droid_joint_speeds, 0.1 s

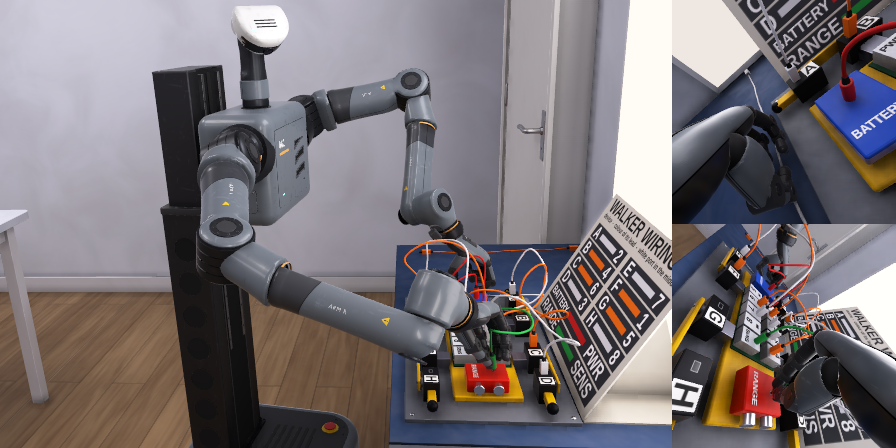R joints 23 70 -33 67 -48 60 71, 589 -378 75, 35 12 -93, 22 95 21, 0, tips 17 39 123, 24 51 124, 6 58 124, -13 50 121. L joints 101 38 -125 112 48 -52 126, 535 31 17, -10 -2 -99, -98 -15 10, 7, tips 17 -30 107, 25 -62 109, 6 -43 75, -13 -40 66. Torso joints 557. Base. Camera 610 -1358 623, -26 92 -30, 96 26 -5

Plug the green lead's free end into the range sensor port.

[0.00, 0.00, 0.00, 0.01, 0.00, 0.00, 0.00, 1.00, -0.011, -0.001, -0.007, 0.000, 0.000, 0.000, 0.000, -0.001, -0.011, 0.000, 0.000, 0.000, 0.00, 0.00, 0.00, 0.01, 0.00, 0.00, 0.00, 0.93, 0.000, 0.000, 0.000, 0.000, 0.000, 0.000, 0.000, 0.000, 0.000, 0.000, 0.000, 0.000, 0.000, 0.000, 0.000, 0.00]
